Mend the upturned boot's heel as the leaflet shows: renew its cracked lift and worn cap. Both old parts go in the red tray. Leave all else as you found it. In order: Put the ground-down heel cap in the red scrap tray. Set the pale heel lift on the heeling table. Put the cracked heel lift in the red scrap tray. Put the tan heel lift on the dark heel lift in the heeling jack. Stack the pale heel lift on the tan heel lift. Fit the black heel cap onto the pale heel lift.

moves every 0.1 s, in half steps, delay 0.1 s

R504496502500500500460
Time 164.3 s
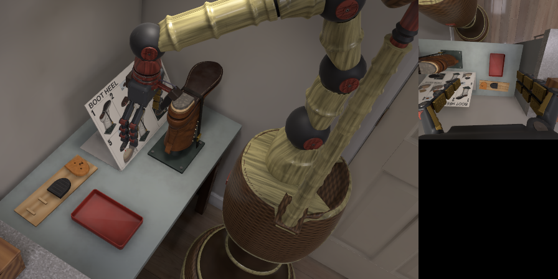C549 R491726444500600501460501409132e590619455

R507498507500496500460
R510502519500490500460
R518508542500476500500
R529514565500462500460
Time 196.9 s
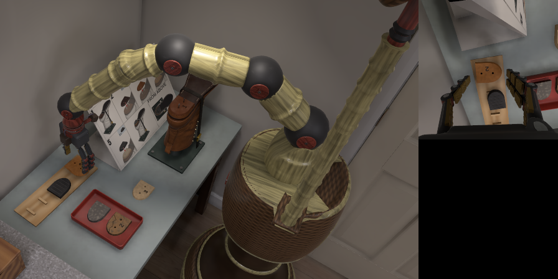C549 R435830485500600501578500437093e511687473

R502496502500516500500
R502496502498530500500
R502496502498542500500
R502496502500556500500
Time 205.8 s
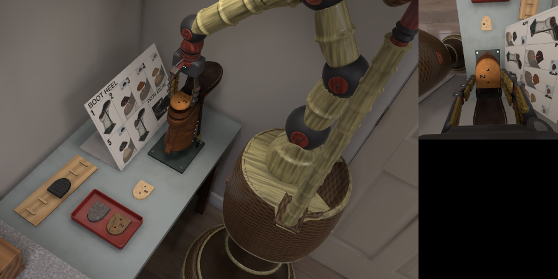C549 R521767515500600500413500549064e585626473

R502520502
R502516502
R502510500
R502502500502500502500
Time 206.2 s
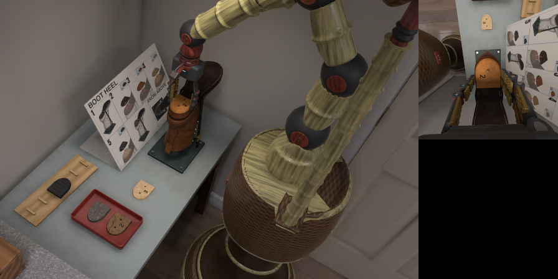C549 R521771515500600500413500549064e583627474

hold
hold
R502502500498500500513
hold
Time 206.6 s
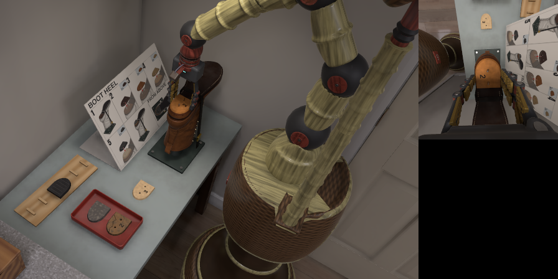C549 R521771515500600501413500549064e583627474

hold
hold
hold
hold
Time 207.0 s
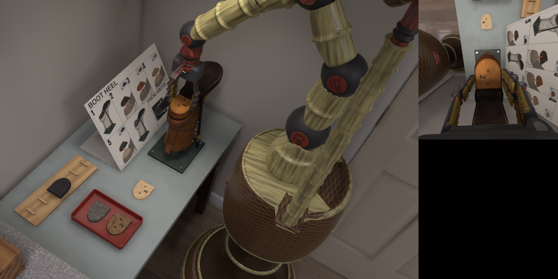C549 R520772515500600500413500549076e583627475

hold
hold
hold
hold
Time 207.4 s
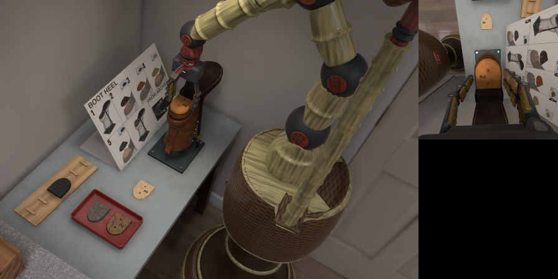C549 R521771515500600500413500549077e583627475

R502484500
R502472498
R497456490
R490450477
R475464452
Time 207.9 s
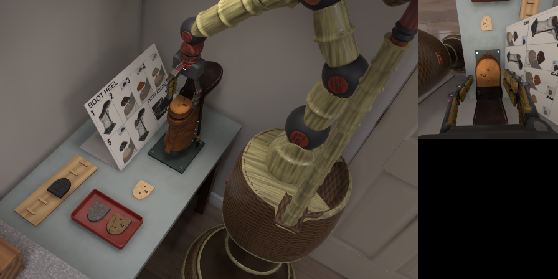C549 R520765514500600500413500549077e587625471

R461492430
R453526412
R451556408
R458584420
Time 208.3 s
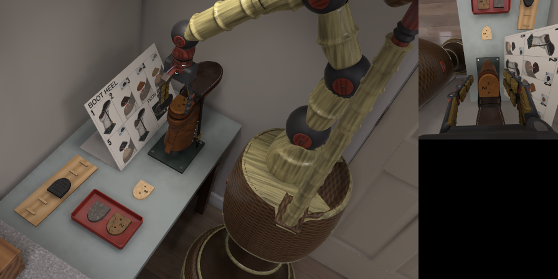C549 R511766499500600501413500549077e581626468

R467602435
R473612446e402548508
R475614450e398556504
R475614450e398562500
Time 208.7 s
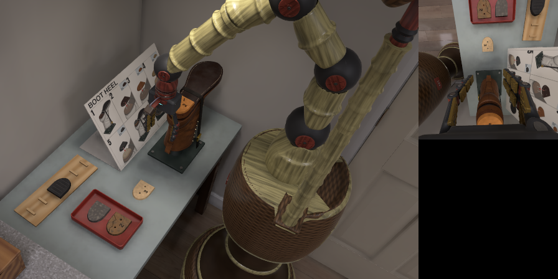C549 R504788485501600501413501549077e562635469

R475614450
R475614450
R477612452
R480602460
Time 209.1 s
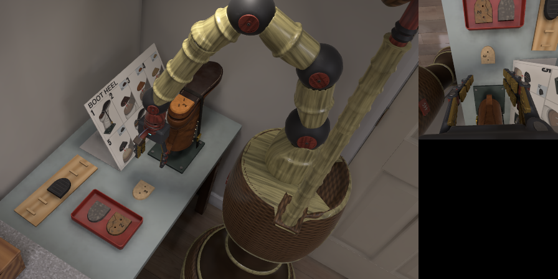C549 R497812474501600500413501549077e543650467

R485588471
R492566485500502502500
R499548492
R502530498
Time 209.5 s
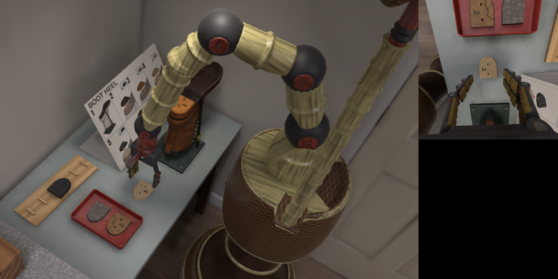C549 R494829469501600501413501549077e533662465

R502518502
R500506502
hold
hold
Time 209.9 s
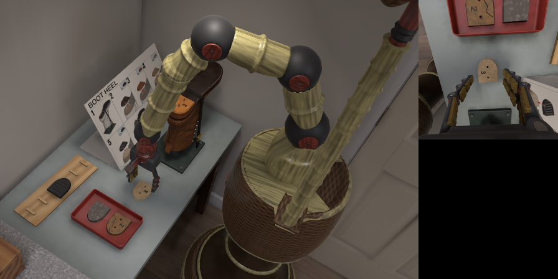C549 R494833469500600500413500549077e531664465

hold
hold
R504508502
R504520502
R504530502498500502500
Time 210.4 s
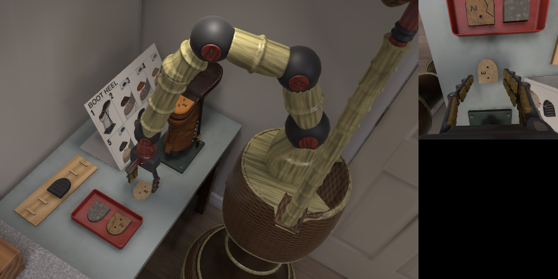C549 R495835469501600500413500549077e530666465

R500532500
R502526502
R504516500
R502504500
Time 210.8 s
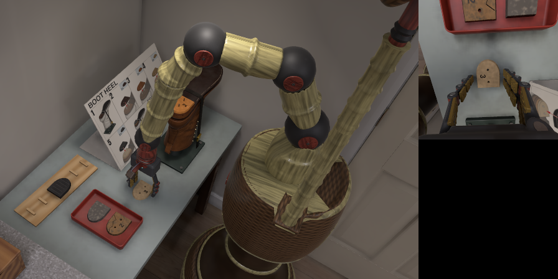C549 R495841469500600500413500549077e527671466

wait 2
R502496502500500500460
R502496502500500500460
R502498502500500500460
R502498500
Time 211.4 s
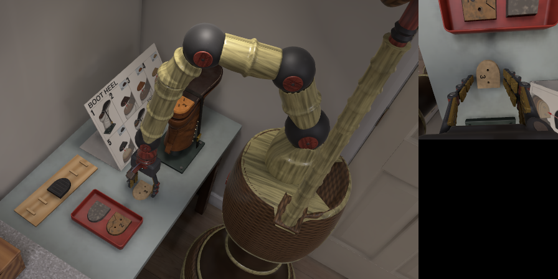C549 R495841469499600500413500549077e527671466

hold
R502496500500500500460
R502496502500500500460
R502496502500500500460
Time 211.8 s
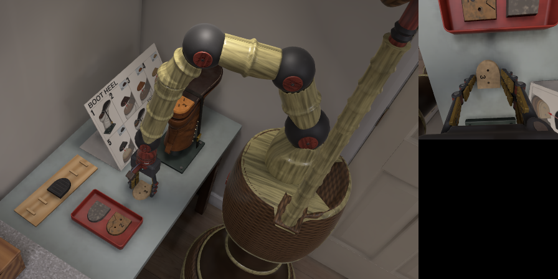C549 R495841468500600500413500549062e527671466

R502496502500500500490
R502496500500500500490
R502498500500500500490
hold
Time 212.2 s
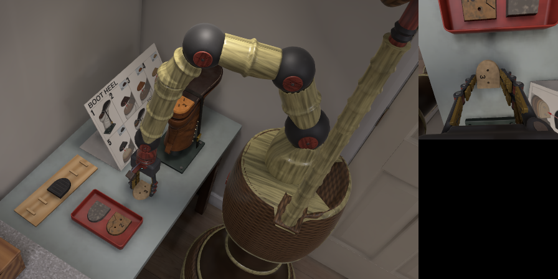C549 R495841469500600500413500549061e527671466

hold
hold
hold
R502484502
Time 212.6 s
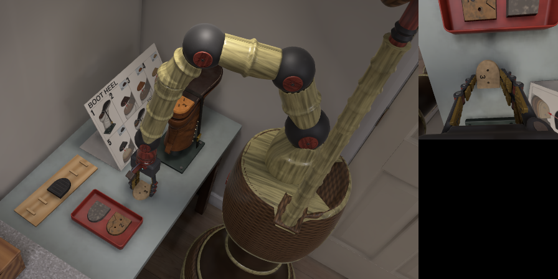C549 R495841468500600500413500549061e527671466

R502470502
R502444502
R507422505
R509396513
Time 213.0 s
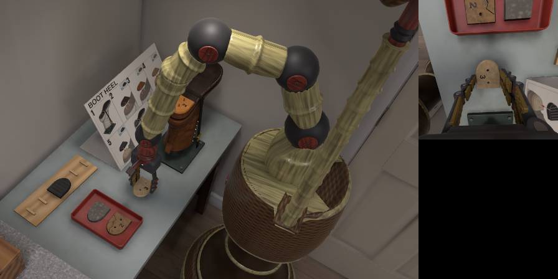C549 R495832469499600500413499549061e533663465

R514380519
R514372523
R515372525
R515372525
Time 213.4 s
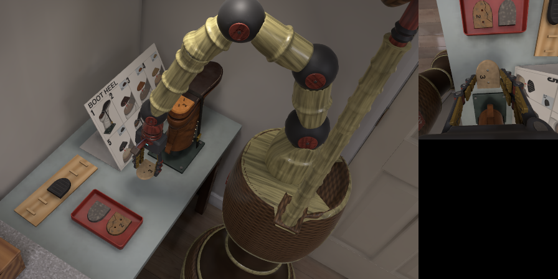C549 R498806473499600500413499549061e549645466

R515372525
R517372526500498498500
R521374532
R527380546
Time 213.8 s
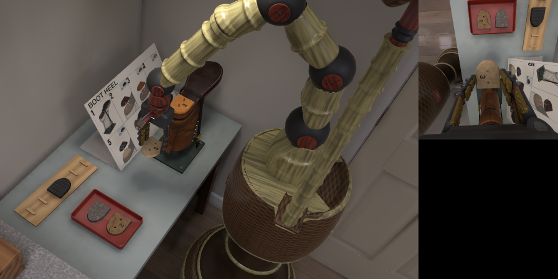C549 R501780479499600500413499549061e569631466

R536390561
R544406580
R552426593
R556450601
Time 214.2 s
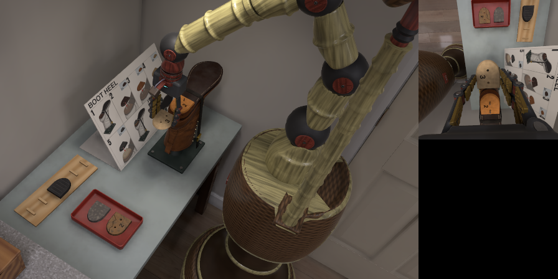C549 R509761494499600499413499549061e586623466

R559468603
R553492591
R541508572502500500500
R525526544
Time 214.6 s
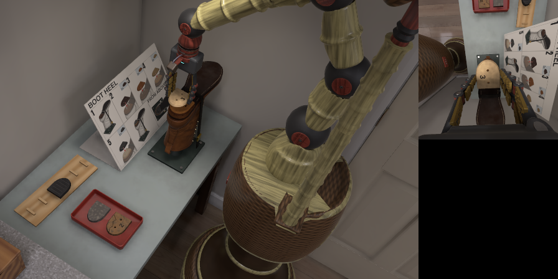C549 R519759512499600499413500549061e590623470

R512534521
R507530505
R504518502
hold
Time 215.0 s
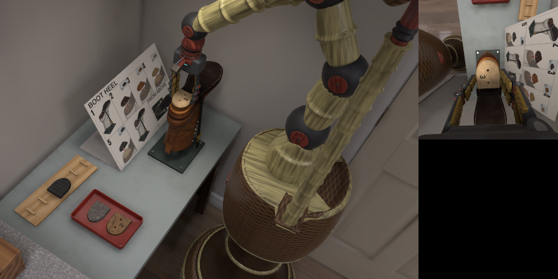C549 R521765515499600500413500549061e587624472

hold
hold
R502498500
hold
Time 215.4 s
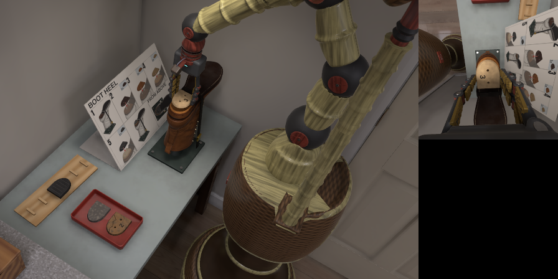C549 R521765515499600500413499549061e587624473

R500502500500502500500
R500506498500502498500
R502514498
R502516500
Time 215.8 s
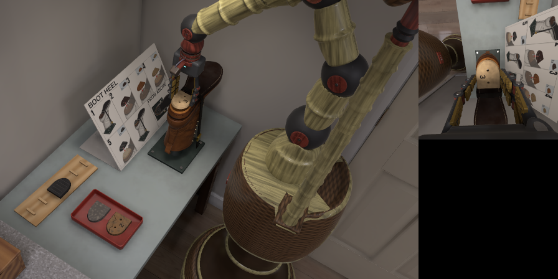C549 R521767515500600500413501550061e585625473

R502516502
R502510502
R502504500
hold
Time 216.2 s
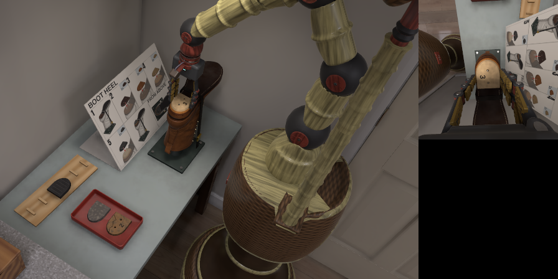C549 R521769515500600500413500549061e584626474

R502502500500500500500
hold
R502502500500500500510
R502502500500500500507
R502500500500500500512
hold
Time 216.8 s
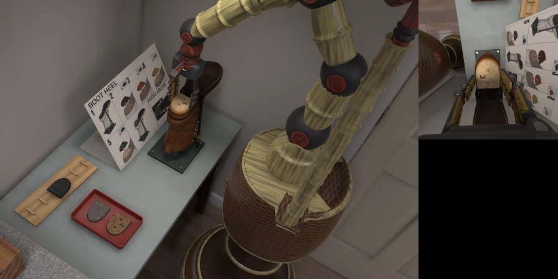C549 R521770515500600500413500549065e583626474

R502496500
hold
hold
hold
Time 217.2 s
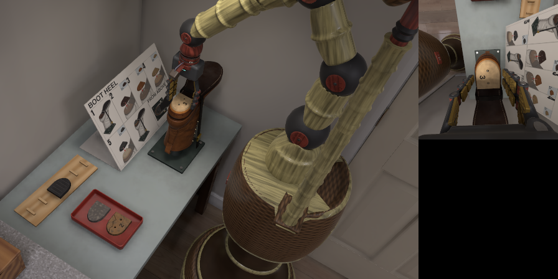C549 R521769515500600500413500549073e584626474

hold
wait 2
R502486500
R502472498
R493456495
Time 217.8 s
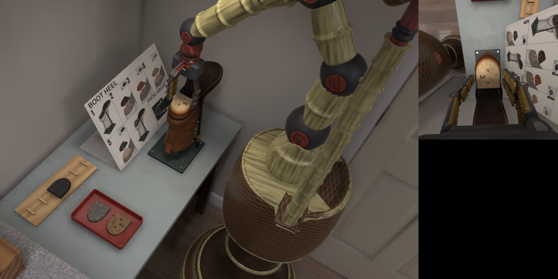C549 R520767515500600500413500550073e585625473

R481450488
R453462475
R428484461
R408508447
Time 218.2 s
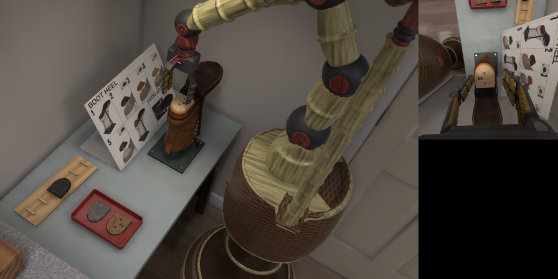C549 R511760510500600501413500549073e584624471

R398522442
R395534440
R399544440
R404556443
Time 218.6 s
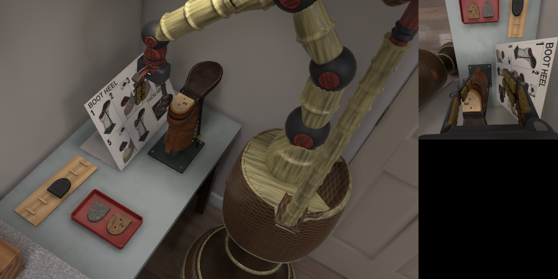C549 R489767498501600501413501550073e566630472

R408566447
R411574451
R411576451
R411576451
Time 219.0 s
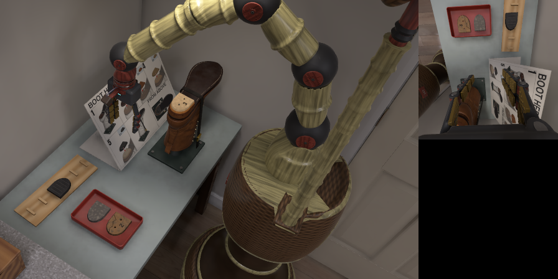C549 R470782487501600501413501549073e547642470

R413574451
R413574451
R411574451
R411574451
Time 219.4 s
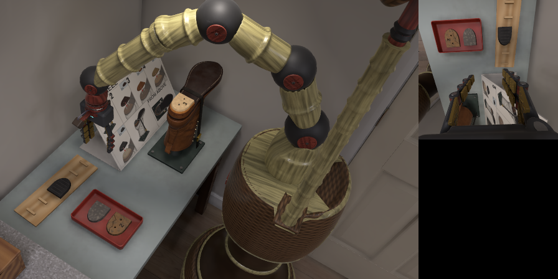C549 R451798476501600501413501549073e529658467

R411576451
R411576451
R413574452
R428568459
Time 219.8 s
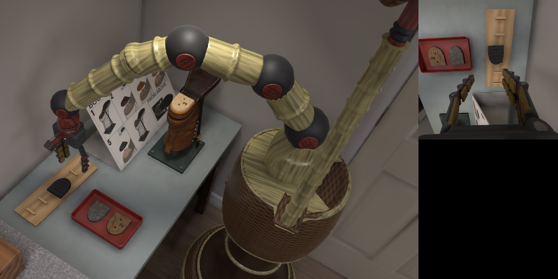C549 R432814466501600501413501550073e514677462

R444562467
R468552481
R485542493
R498528500498500502500
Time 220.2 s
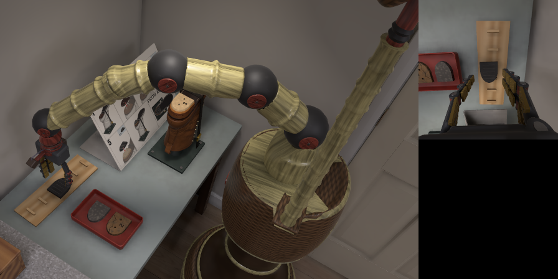C549 R424826461501600501413500550073e507691459

R500514502
R502506502
hold
hold
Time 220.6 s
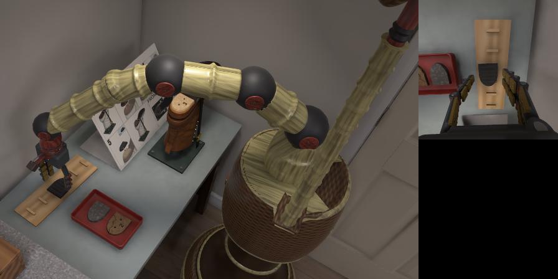C549 R423829461501600500413500549073e507693459

hold
R502496502
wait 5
R504494502
hold
hold
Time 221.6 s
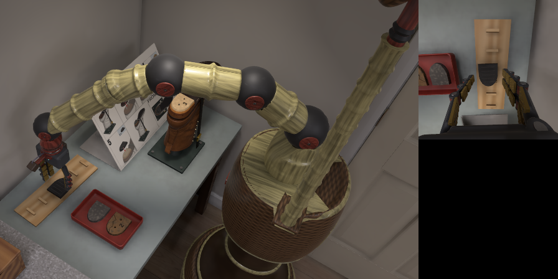C549 R423829461500600500413500549073e507693459

hold
R502506502
R502518502500502502500
R504528502
